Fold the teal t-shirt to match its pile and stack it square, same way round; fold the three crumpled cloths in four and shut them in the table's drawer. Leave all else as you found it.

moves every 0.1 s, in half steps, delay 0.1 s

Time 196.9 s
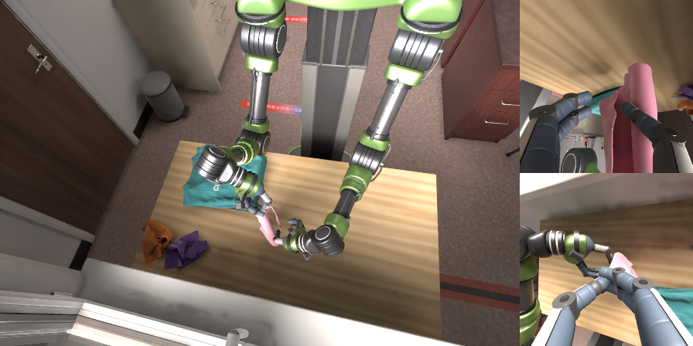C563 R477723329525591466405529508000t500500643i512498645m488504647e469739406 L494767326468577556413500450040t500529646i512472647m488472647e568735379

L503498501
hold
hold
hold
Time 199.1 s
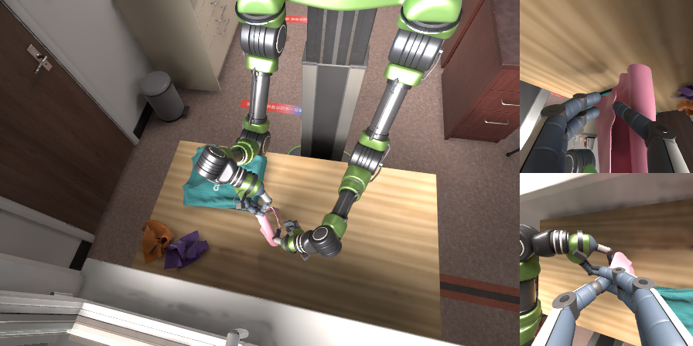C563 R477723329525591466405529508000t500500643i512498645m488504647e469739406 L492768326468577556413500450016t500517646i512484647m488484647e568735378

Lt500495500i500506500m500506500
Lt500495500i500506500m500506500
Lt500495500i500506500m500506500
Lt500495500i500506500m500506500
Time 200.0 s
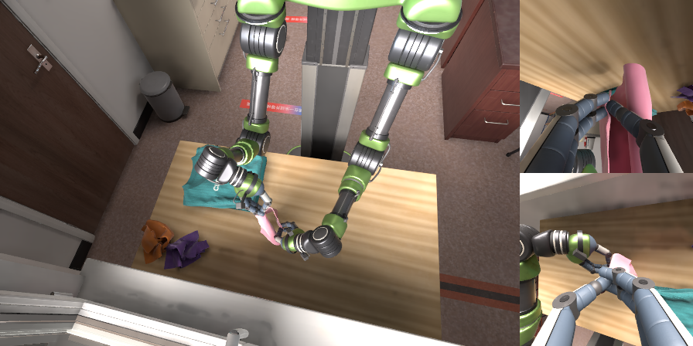C563 R477723329525591466405529508000t500500643i512498645m488504647e469739406 L492768326468577556413500450000t500509647i512495648m488496648e568735378

Lt500470481i500525485m500525485
Lt500468478i500527484m500527484
Lt500469479m500525485
hold
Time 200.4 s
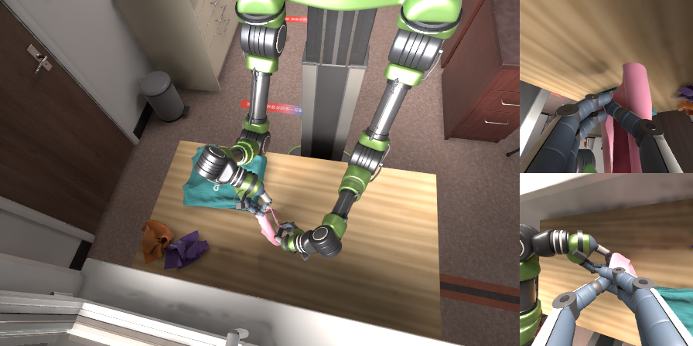C563 R477723329525591466405529508000t500500643i512498645m488504647e469739406 L492768326468577556413500450000t500506645i512498647m488499646e568735378

hold
R501500504500502500500 L506496504496500499500
R501500508500506500500 L514492506492498496500
R500504515501512502500 L528484508486496494500
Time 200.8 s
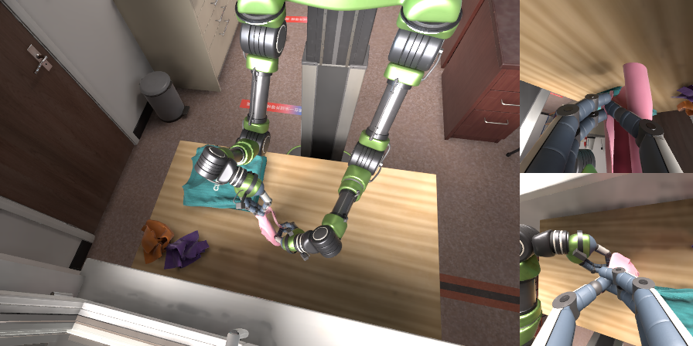C563 R477723329525591466405529508000t500500643i512498645m488504647e469739406 L492768326468577555413500450000t500506645i512498647m488500646e568735379

R502506518501520502500 L539476511478492490500
R501508523503524501500 L546474513474492490500
R501508523503526501500 L548472512471490488500
R501508523503526501500 L548472512471492488500
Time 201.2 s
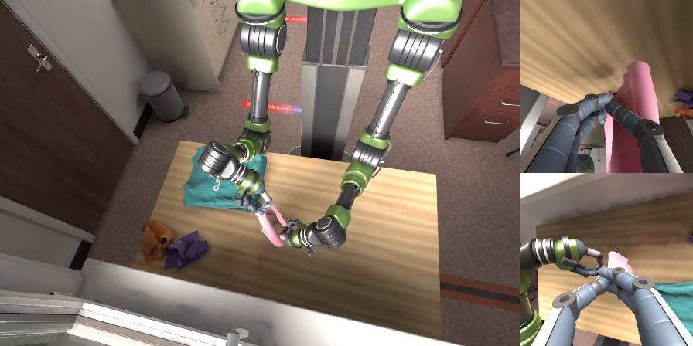C563 R477724331521591464406529517000t500500643i512498645m488504647e470741409 L497765327470584546415499447000t500506645i512498647m488500646e571739384

R500510521503526501500 L548470512470490486500t500470480
R502512520503526501500 L548470512470490486500
R503512522503524501500 L547470514472490486500
R505514522503524501500 L545468515473492488500
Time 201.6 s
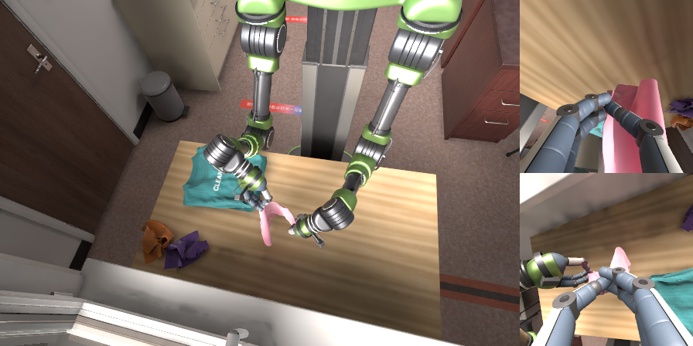C563 R476726334515592463409528531000t500500643i512498645m488504647e473743414 L505761328474592529418495443000t500506645i512498647m488500647e574743391

R505514522503526501500 L543466516473492488500
R507516521503526501500 L543466516471492488500
R507518521503526501500 L541466516470490486500
R509518520503526501500 L541466516470490486500
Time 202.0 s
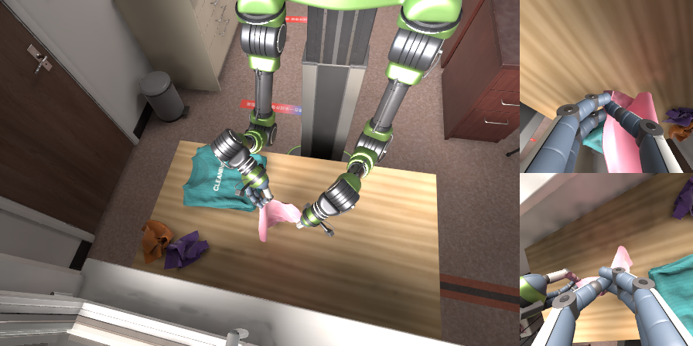C563 R477728338509592463415527545000t500500643i512498645m488504647e476746420 L513756330480597512421491440000t500506645i512497647m488500647e577745398

R511518520503526501500 L539466517470490486500m500524485
R512518519501526502500 L537464516470490486500
R514520518501526502500 L535464516470490486500
R516522518503526501500 L531462517472492486500
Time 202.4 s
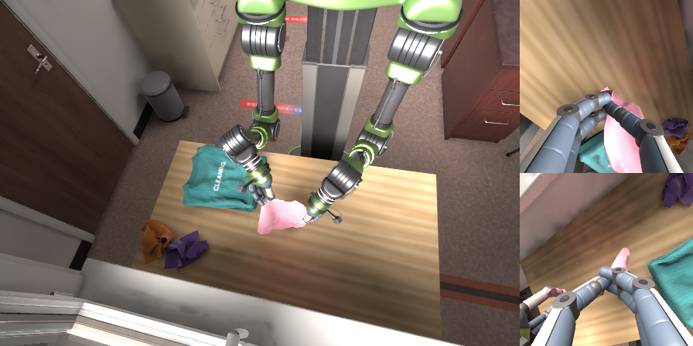C563 R478731341503593463422525557000t500500643i512498645m488504647e479748426 L519750332487599495423487437000t500505645i512497647m488499647e580748404

R518522517502526499500 L531462517473492488500
R518522517502524499500 L529460518471490488500
R519522519503524501500 L529462518471490488500
R516520516503522501500 L526466517473492488500
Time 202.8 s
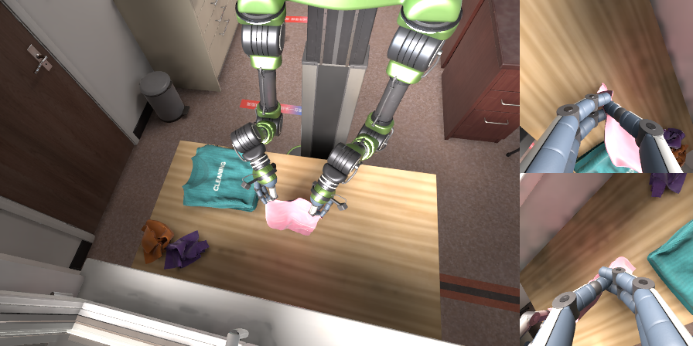C563 R480735343498593465432524569000t500500643i512498645m488504647e483750434 L524744334495597478426482436000t500505645i512497647m488499647e581749409

R515516514501518502500 L523472514480494490500
R509510510500512500500 L516482510486496494500
hold
L503496503
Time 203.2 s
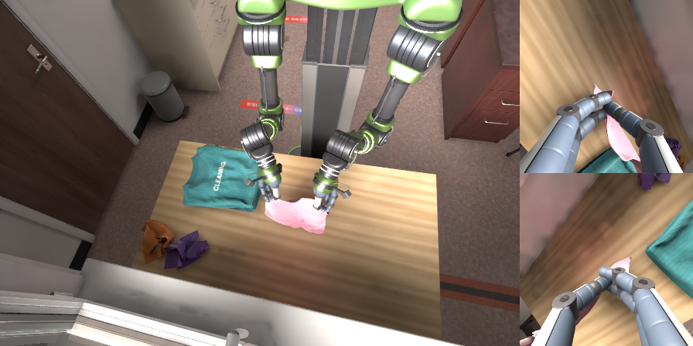C563 R483738346493594466439523576000t500500643i512498645m488504647e485750439 L528739336502594465427478435000t500505645i512497647m488499647e583750413

R501500502
hold
hold
hold
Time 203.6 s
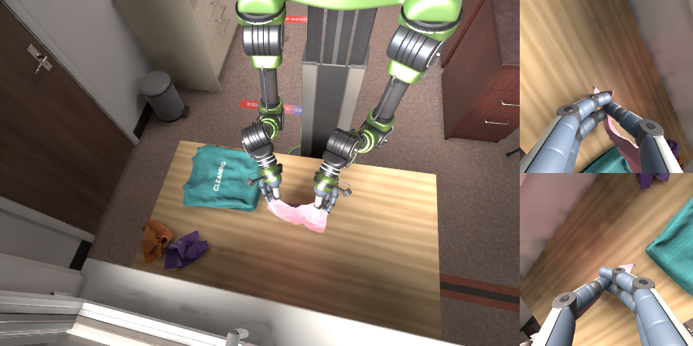C563 R483739346493594466440523577000t500500643i512498645m488504647e485750439 L529739336502593464427477435000t500505645i512497647m488499647e583750413

hold
hold
hold
hold
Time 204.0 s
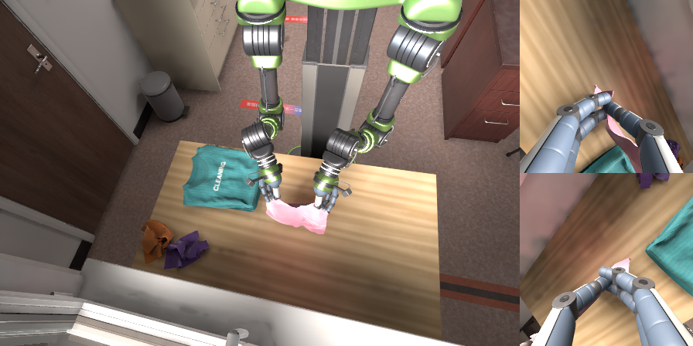C563 R483739346493594466440523577000t500500643i512498645m488504647e485750440 L529739336502593464427477435000t500505645i512497647m488499647e583750413

hold
B493500500
B479500501
B462500502
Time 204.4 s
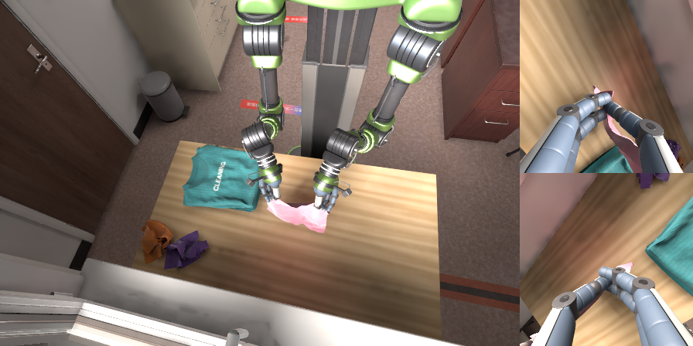C563 R483739346493594466440523577000t500500643i512498645m488504647e485750440 L529739336502593464427477435000t500505645i512497647m488499647e583750414

B451500503
B447499503
B452499503
B464500502
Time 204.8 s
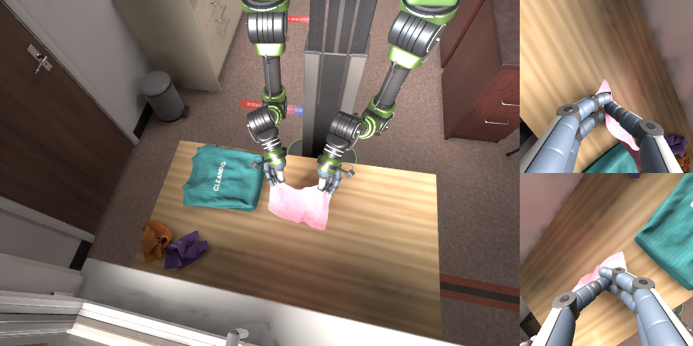C563 R488738364493594466439524576000t500500643i512498645m488504647e489751458 L534738354502593464428477435000t500505645i512497647m488499647e588750432

B483500501
hold
hold
hold
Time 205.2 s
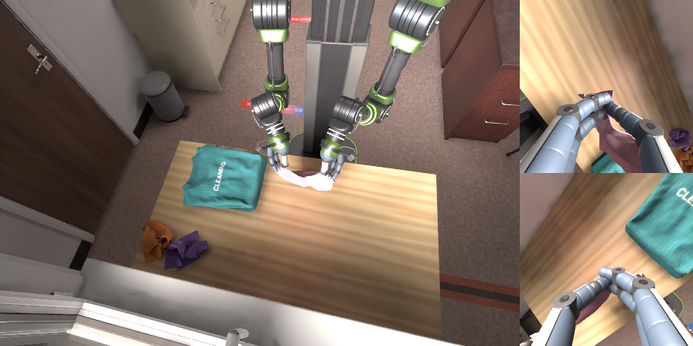C563 R490738374493594465439524576000t500500643i512498645m488504647e491750466 L536738364502593464428476435000t500505645i512497647m488499647e589750441

hold
hold
hold
hold
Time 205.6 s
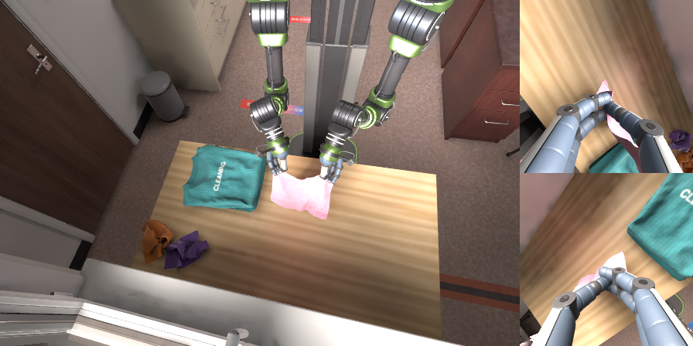C563 R490739372494594466439523576000t500500643i512498645m488504647e491750466 L536739362502593464428477435000t500505645i512497647m488499647e590750440

hold
hold
hold
hold
